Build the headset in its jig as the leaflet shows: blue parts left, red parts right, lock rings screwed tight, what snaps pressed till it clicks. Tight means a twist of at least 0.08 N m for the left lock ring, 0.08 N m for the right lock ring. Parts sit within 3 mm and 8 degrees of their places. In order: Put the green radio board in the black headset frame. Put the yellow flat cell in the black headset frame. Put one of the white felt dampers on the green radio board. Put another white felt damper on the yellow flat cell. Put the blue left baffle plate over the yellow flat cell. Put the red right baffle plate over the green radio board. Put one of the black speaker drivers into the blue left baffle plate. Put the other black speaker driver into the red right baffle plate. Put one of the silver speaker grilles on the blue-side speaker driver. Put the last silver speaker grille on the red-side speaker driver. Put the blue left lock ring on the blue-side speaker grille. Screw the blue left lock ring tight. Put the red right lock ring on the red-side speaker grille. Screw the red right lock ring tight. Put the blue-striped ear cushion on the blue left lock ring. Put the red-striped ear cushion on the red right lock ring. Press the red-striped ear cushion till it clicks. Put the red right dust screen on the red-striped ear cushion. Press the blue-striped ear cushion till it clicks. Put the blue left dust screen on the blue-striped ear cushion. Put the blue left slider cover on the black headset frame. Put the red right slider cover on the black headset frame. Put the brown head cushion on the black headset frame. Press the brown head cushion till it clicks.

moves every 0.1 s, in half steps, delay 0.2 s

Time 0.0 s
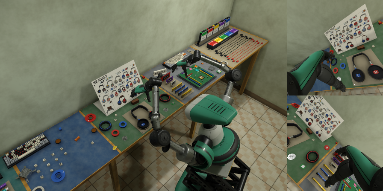C544 R569794614500600499416500554096t515488623i521606624m504606625r487607622l472604602e665783592 L494780534501600500584499445096t515512623i521394624m504394625r487393622l472396602e519779450

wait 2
R500502500e502496502 L500502500e499496496
Re506490501 Le499492492
Re508482500 L500502500e500486490
R500502500e510478500 Le500482488
Re512472500 Le501478485
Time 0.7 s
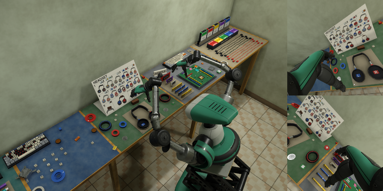C544 R568794614500600499416500554096t515488623i521606624m504606625r487607622l472604602e666781592 L494780534501600500584499445096t515512623i521394624m504394625r487393622l472396602e519777449

Re514468499 Le501474484
Re514466499 Le501472484
Re514464499 Le503470483
Re512464500 Le503470483
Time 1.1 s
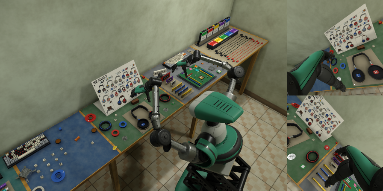C544 R568794614500600499416500554096t515488623i521606624m504606625r487607622l472604602e669774592 L494780534501600500584499446096t515512623i521394624m504394625r487393622l472396602e519772445

Re512462500 Le503470485
Re512460500 Le503468485
Re512458498 Le505466485
R500500500e510458498 L500500500e506466487
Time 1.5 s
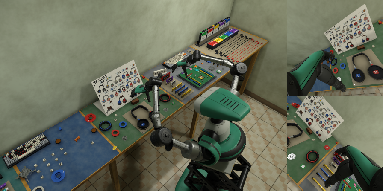C544 R568794614500600499416500554096t515488623i521606624m504606625r487607622l472604602e671766591 L494781534501600500584499446096t515512623i521394624m504394625r487393622l472396602e520765442

Re508458499 L500500500e506468487
Re508458499 Le506466489
R500500500e506464499 Le504470489
R500498500e504472499 L500498498e504478491
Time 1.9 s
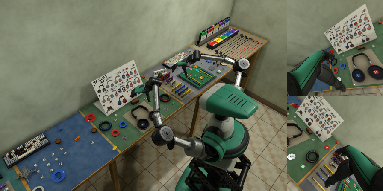C544 R568794614500600499416500554096t515488623i521606624m504606625r487607622l472604602e673758591 L494780534501600500584499446096t515512623i521394624m504394625r487393622l472396602e521758439

Re504478497 Le503484493
R500498500e504484497 L500498500e503488495
Re504490499 Le502492498
hold
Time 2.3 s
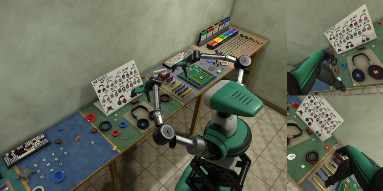C544 R568794613500600499416500554096t515488623i521606624m504606625r487607622l472604602e674752591 L494780534501600500584499446096t515512623i521394624m504394625r487393622l472396602e522754438

hold
hold
hold
hold
R504498501
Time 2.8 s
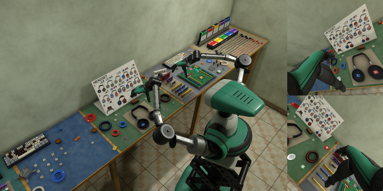C544 R568794614500600499416500554096t515488623i521606624m504606625r487607622l472604602e674752591 L494781534501600500584499446096t515512623i521394624m504394625r487393622l472396602e522754438

R512500508500504500500
R519504515500506500500e514508499
R528510521500510500500e522514498
R535516526498512500500e528522499
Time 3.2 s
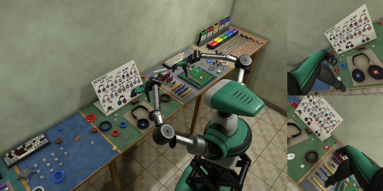C544 R570795615500600499417500556096t515488623i521606624m504606625r487607622l472604602e675753591 L494780534501600500584499446096t515512623i521394624m504394625r487393622l472396602e522754438

R542522527496514501500e532530498
R544526526496514501500e533538500
R541536523496514501500e531546502
R536542516494514501500
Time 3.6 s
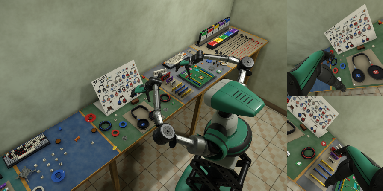C544 R578799620499600497423501564096t515488623i521606624m504606625r487607622l472604602e682759591 L494781534501600500584499446096t515512623i521394624m504394625r487393622l472396602e522754438

R528548507494512501500e522558506
R516552497494508501500e512558508
R501552485494504499500e502558512
R489550474494500499500e491562516
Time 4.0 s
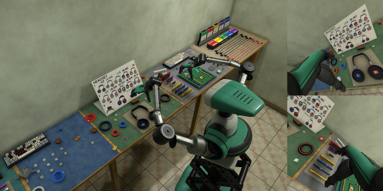C544 R584809622497600493428503570096t515488623i521606624m504606625r487607622l472604602e686771592 L494780534501600500584499446096t515512623i521394624m504394625r487393622l472396602e522754438

R477546466496498499500e481560520
R465542456498494500500
R458536451500490500500e463550521
R453526446502488500500e459538522
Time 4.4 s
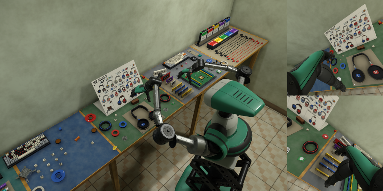C544 R579819615497599490427505569096t515488623i521606624m504606625r487607622l472604602e683783595 L494780534501600500584499446096t515512623i521394624m504394625r487393622l472396602e522753438

R451516446506488499500e457528520
R455512445508488499500e457520518
R458506449508488499500e458514516
R465502456508488499500e464506513
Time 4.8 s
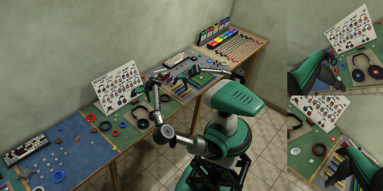C544 R570823604499600493422504562096t515488623i521606624m504606625r487607622l472604602e674790599 L494780534501600500584499446096t515512623i521394624m504394625r487393622l472396602e522754438

R473500462508490500500e465502509
R480500471508492500500e477502506
R486500480506494499500e483498505
R492500489
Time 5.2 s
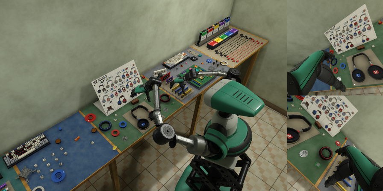C544 R564824596500600499417501556096t515488623i521606624m504606625r487607622l472604602e667791601 L494780534501600500584499446096t515512623i521394624m504394625r487393622l472396602e522754438

R495498495
hold
hold
hold
